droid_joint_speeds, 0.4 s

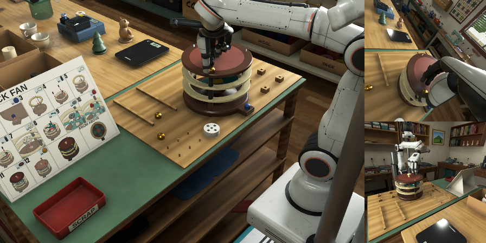R joints -14 -13 104 -61 89 46, 522 -3 216, 0 0 -100, 61 -79 0, 34, tips 23 39 177, 33 94 178, 9 94 178, -14 58 94, -30 55 84. Torso joints 305. Base. Camera -240 860 883, 56 -54 -62, -71 -70 -3

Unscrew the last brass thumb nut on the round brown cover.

[-0.01, -0.25, 0.21, -0.02, 0.05, -0.03, 0.76, -0.003, 0.001, -0.001, 0.000, 0.000, 0.000, 0.000, 0.000, 0.000, 0.000, 0.000, 0.000, 0.000, 0.000, 0.000, 0.000, 0.000, 0.000, 0.000]
